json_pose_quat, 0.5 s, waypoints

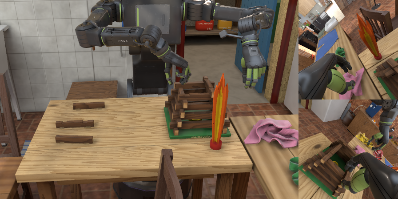R 482 72 213, 1 1 -100, -17 98 1, 30, tips 15 25 125, 24 69 125, 6 69 125, -10 41 64, -22 39 59. L 535 337 222, -1 0 -100, -100 -2 1, 30, tips 15 -24 124, 24 -69 125, 6 -70 125, -10 -40 66, -22 -40 59. Base. Camera 1632 -93 733, -89 4 -46, 5 100 -1
{"right": {"position": [0.482, 0.072, 0.213], "rotation": [0.005, -0.087, 0.996, 0.004], "gripper": 0.030, "thumb": [0.015, 0.025, 0.125], "index": [0.024, 0.069, 0.125], "middle": [0.006, 0.069, 0.125], "ring": [-0.010, 0.041, 0.064], "little": [-0.022, 0.039, 0.059]}, "left": {"position": [0.535, 0.337, 0.222], "rotation": [0.002, 0.714, -0.700, -0.002], "gripper": 0.030, "thumb": [0.015, -0.024, 0.124], "index": [0.024, -0.069, 0.125], "middle": [0.006, -0.070, 0.125], "ring": [-0.010, -0.040, 0.066], "little": [-0.022, -0.040, 0.059]}, "base": [0.000, 0.000, 0.000]}

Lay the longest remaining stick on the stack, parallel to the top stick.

{"right": {"position": [0.495, -0.118, 0.156], "rotation": [0.003, -0.303, 0.953, 0.002], "ring": [-0.010, 0.040, 0.066], "little": [-0.021, 0.039, 0.059]}, "left": {"position": [0.535, 0.338, 0.222], "thumb": [0.015, -0.025, 0.124], "ring": [-0.010, -0.040, 0.065], "little": [-0.021, -0.040, 0.059]}}
